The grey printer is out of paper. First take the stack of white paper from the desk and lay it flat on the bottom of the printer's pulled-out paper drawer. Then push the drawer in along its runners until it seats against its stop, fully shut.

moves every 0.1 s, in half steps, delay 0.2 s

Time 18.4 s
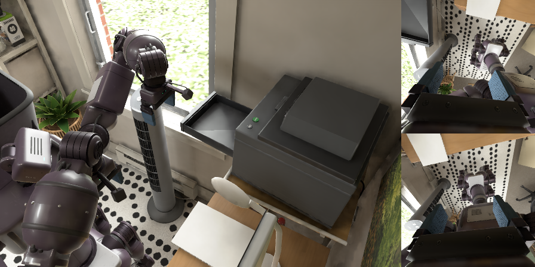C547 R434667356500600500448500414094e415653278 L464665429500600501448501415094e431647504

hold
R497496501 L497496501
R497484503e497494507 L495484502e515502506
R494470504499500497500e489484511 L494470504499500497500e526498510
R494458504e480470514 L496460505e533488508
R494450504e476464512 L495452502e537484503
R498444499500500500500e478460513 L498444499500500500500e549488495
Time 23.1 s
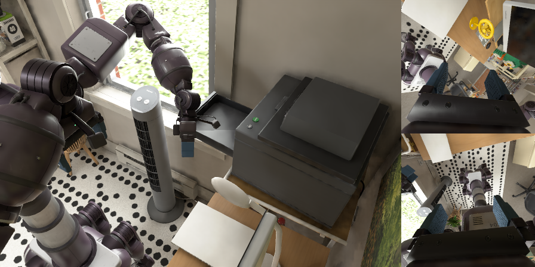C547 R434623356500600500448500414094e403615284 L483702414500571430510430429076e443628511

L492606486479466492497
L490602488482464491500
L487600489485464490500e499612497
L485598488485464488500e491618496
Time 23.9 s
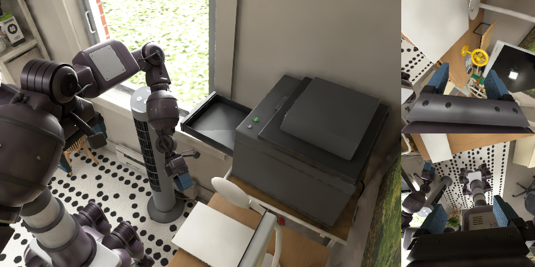C547 R434623356500600500448500414094e403615284 L480745409544548424528412461073e445668510

L474588495490462486495
L472584494492464486500
L474578496492466486500
L478562496493472489500
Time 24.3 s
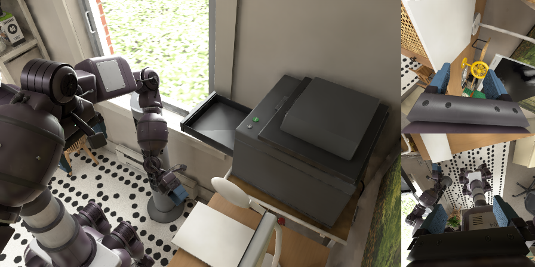C547 R434623356500600500448500414094e403615284 L475763407567537436527407475068e437693505

L482546497497480492500
L492524499
L496510500500496500500
hold
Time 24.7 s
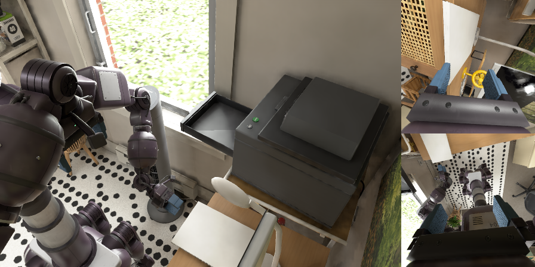C547 R434623356500600500448500414094e403615284 L471776406581528449524404485068e426710499

hold
L506512496496500494497
L511524493492500486500
L515538493488500481500
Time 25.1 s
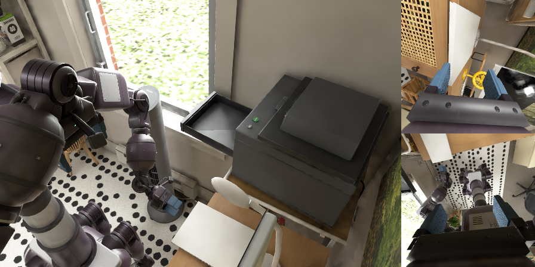C547 R434623356500600500448500414094e403615284 L470777407582528451524404485068e425712498

L518546492487500478500
L522546487487500478492
L529538481488500481483
L536526477492500486500
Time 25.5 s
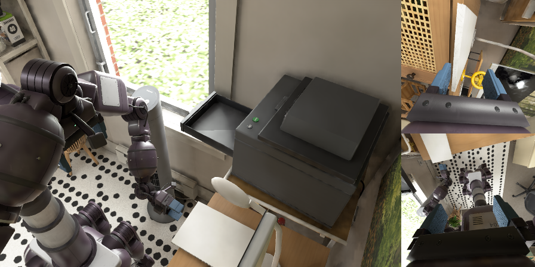C547 R434623356500600500448500414094e403615284 L473784405585514449512401493065e423719491

L539518476495500492494
L538510478
L533506480
L519504488500500500500
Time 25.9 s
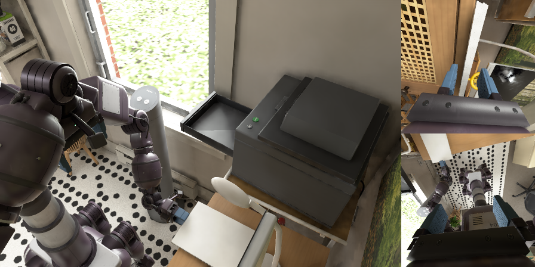C547 R434623356500600500448500414094e403615284 L480791401585501448501400499042e425725480

hold
hold
hold
L500498500500500500486
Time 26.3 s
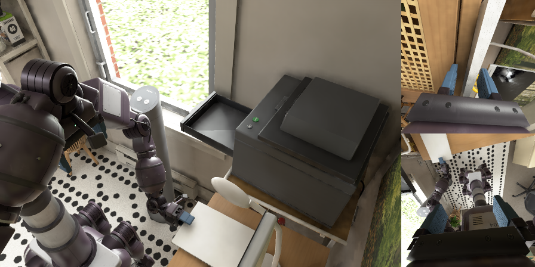C547 R434623356500600500448500414094e403615284 L484792398585500448500400500042e427726476

L500498500500500500460
L500498500500500500460
L499500502500500500460
L502500501500500500462
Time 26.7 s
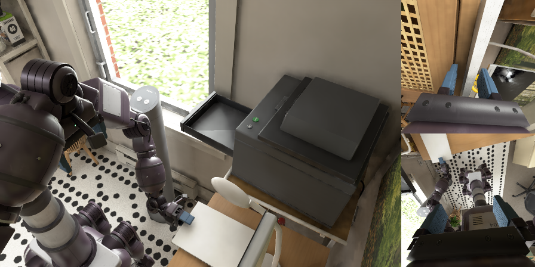C547 R434623356500600500448500414094e403615284 L484791398585500448500400500042e427726476

hold
hold
L500496500
L494476504
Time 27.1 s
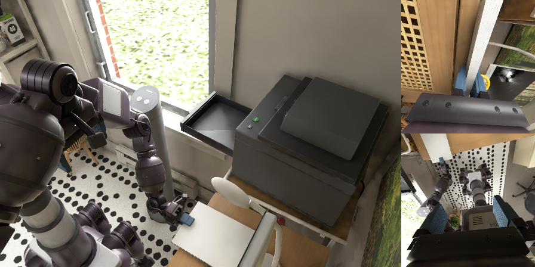C547 R434623356500600500448500414094e403615284 L484791398585500448500400500012e427726476

L486452510
L472428524499506497500
L461410535498512495500e506440579
L451406545498516495500e508426586
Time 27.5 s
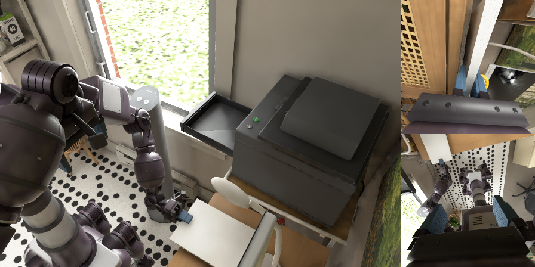C547 R434623356500600500448500414094e403615284 L482786399585504448503400498012e427724481

L448406547498518495500
L447406550498518495500
L447406550497518497500
L447408550495518496500
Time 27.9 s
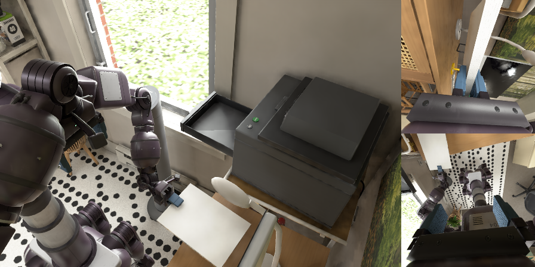C547 R434623356500600500448500414094e403615284 L472767409578505438504400497012e428709499

L447408550496518494500
L447406550498518495500
L446408552497518497500
L446408552497518497500e509382533
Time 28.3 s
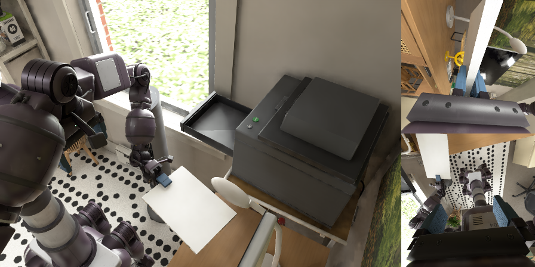C547 R434623356500600500448500414094e403615284 L461749420569505428503400496012e428689513

L448408553497518497500e510376523
L455408558497516497500
L463410565496514499500
L474414574498510499500
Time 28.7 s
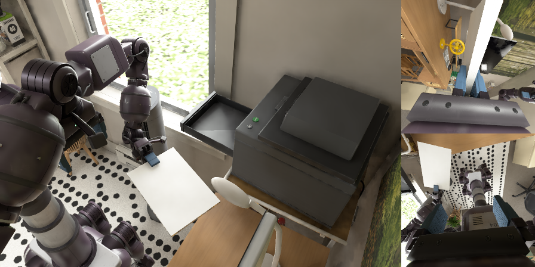C547 R434623356500600500448500414094e403615284 L450730431559507419504400494012e430663521

L488418581498506499500
L506428590498500499500
L524436595498496499500
L542448599500492500500
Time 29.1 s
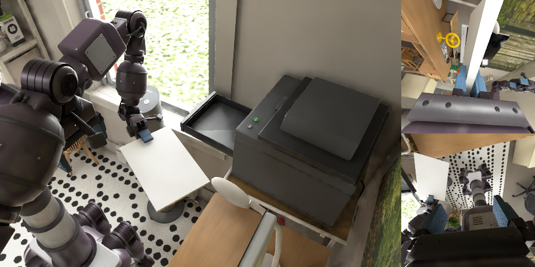C547 R434623356500600500448500414094e403615284 L445714446554509416505400493012e432634519

L555458598500488500500
L566470598500484500500
L573476596498482499500
L579480596498482499500
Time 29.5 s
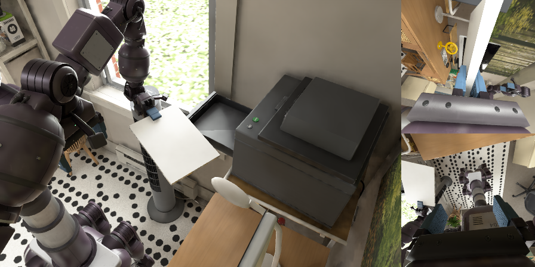C547 R434623356500600500448500414094e403615284 L454705466559513420508401490012e434614511

L580482594501482498500
L580484593501480498500
L580484593499480497500
L577484591499482497500
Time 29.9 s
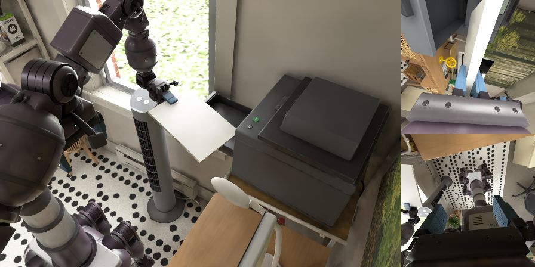C547 R434623356500600500448500414094e403615284 L470702485569517430512401488012e434608508

L571484585499484497500
L556486566499486497500
L540488547497490497500
L522492526
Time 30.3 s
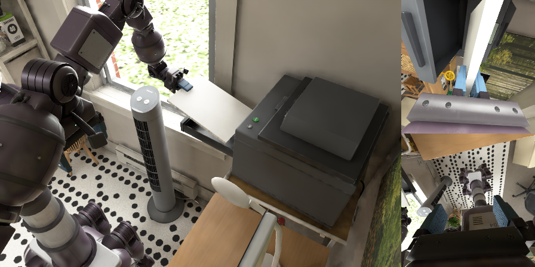C547 R434623356500600500448500414094e403615284 L485700502577520440515402488012e434608508

hold
L502496501498500495500
L500494500496500494500
hold
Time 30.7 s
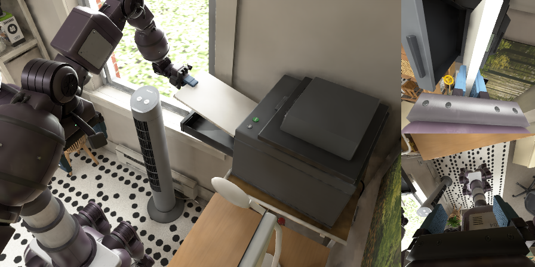C547 R434623356500600500448500414094e403615284 L489699507579520442516402488012e434609508

L500496500496500494500
hold
L498498499496500494500
L498496499496500494500
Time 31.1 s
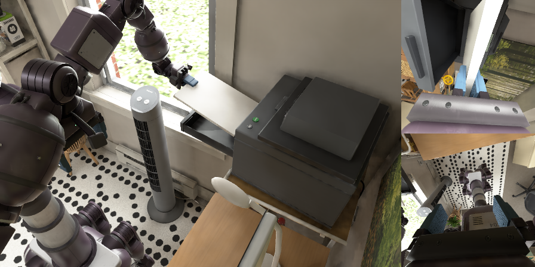C547 R434623356500600500448500414094e403615284 L489699507579519442515402489012e434609509

hold
L503498499
L512512490500500500500
L526526478503500503500
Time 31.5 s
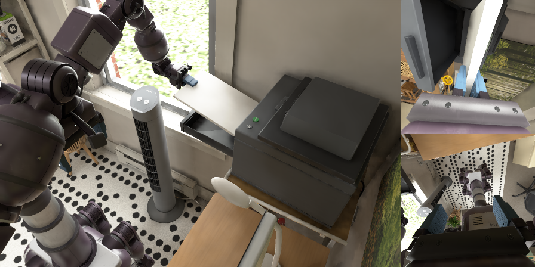C547 R434623356500600500448500414094e403615284 L489699507579518442515402489012e434609509

L543538465504500506500
L555540457505502508500
L561530452504502506500
L561520452504500506540
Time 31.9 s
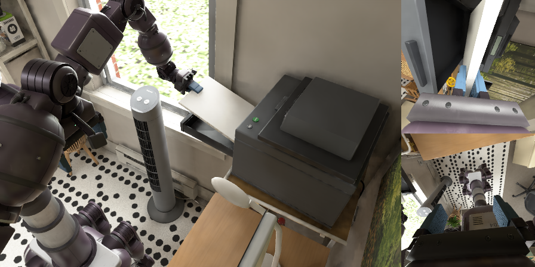C547 R434623356500600500448500414094e403615284 L495706502578526443521403484012e434612510

L549516461501500503540
L533518474498500499540
L515516489498500499540
L503514497501500503540
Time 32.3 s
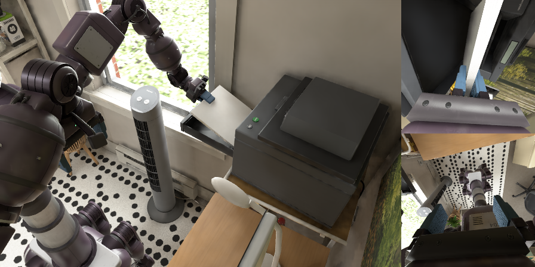C547 R434623356500600500448500414094e403615284 L506711493576534444527406480012e434616512

L501510498506500507540
L501512496508500512540
L501514496513500518540
L503514499517498522540
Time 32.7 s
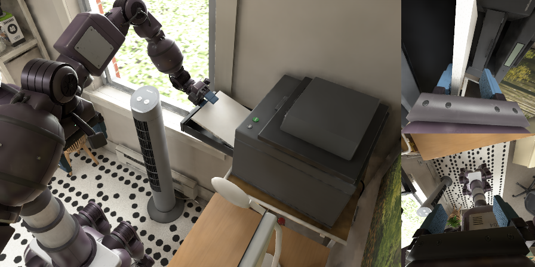C547 R434623356500600500448500414094e403615284 L508714492575536445529407478052e434619513

L504512495522498526540
L504512495525498531530
L504514495525498531500
L503518499525496531500
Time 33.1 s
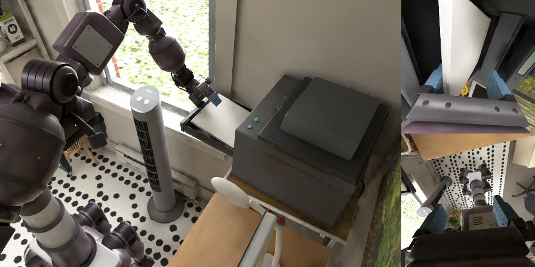C547 R434623356500600500448500414094e403615284 L508717491567556452545417466085e435616512

L500518500524498528500
L499516502521498525500
L499514502519498522500
L499514502516498519500
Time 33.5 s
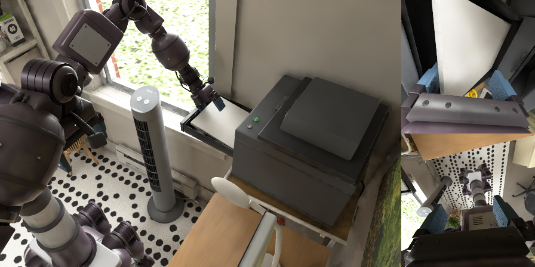C547 R434623356500600500448500414094e403615284 L509721491554576464561435455094e435614510

L499512502515498516500e526488471
L499510502513498516500e531484463
L499512502514500518500e545480444
L497516501517500523500e560478422
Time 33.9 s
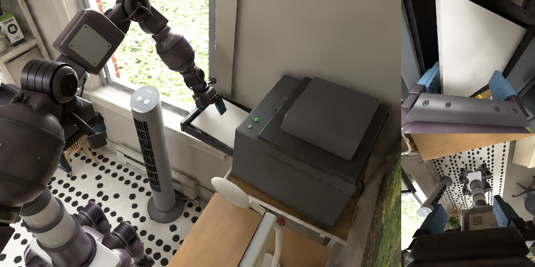C547 R434623356500600500448500414094e403615284 L509724491544586474569449449094e439613506

L496518499519500524500e568482404
L496522499520500527500e572492390
L496522499520500527500
L496516500516500521500
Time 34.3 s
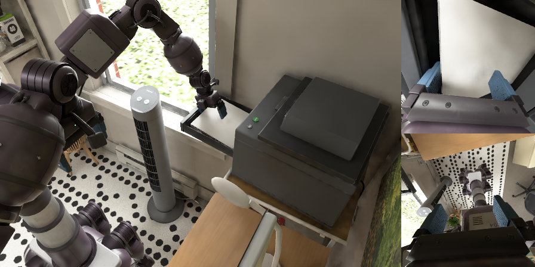C547 R434623356500600500448500414094e403615284 L508727492532593483575465444093e450609492

L496502500508500512500
L494482504
L491460507499500497491
L485438511495500492500
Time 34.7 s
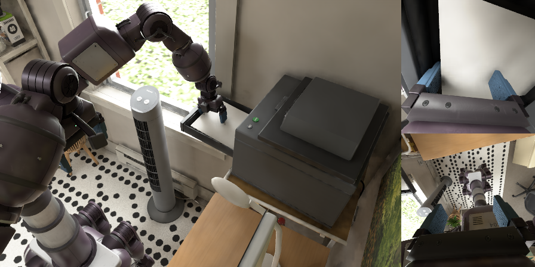C547 R434623356500600500448500414094e403615284 L508730492517598494579483442094e460610474

L481430516489500485466e444442545
L478448519484500479500e436458568
L475472521483500478460e434480584
L473488522482500480460e434498588
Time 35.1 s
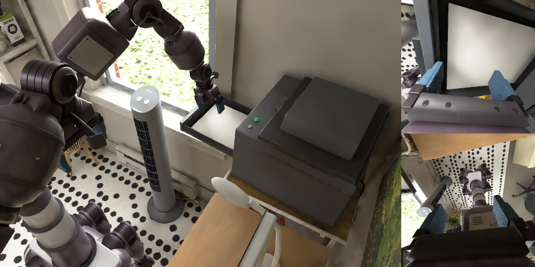C547 R433623356500600500448500414094e403615284 L505718494525596488578473443085e453601479

L471494521482502480500e438506579
L468498522482502480469e445510565
L457504529481502478500e452514554
L445510537478502474476
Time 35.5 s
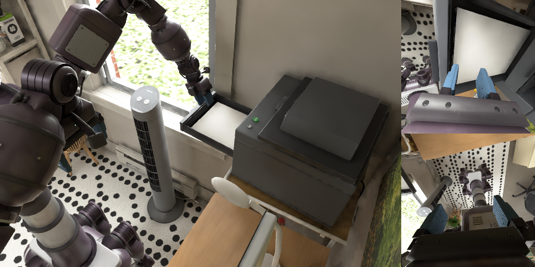C547 R434623356500600500448500414094e403615284 L499715498538589476572455447031e440599495

L441518542476502472500
L446520541477502470500
L460530532477502470500
L478540517477502470500
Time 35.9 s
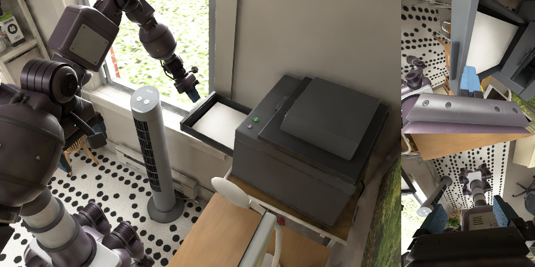C547 R433623356500600500448500414094e403615284 L488717506553576462561435455000e432603506

L491546507479502471500
L497544503482500474500
L497530501487500482500
hold
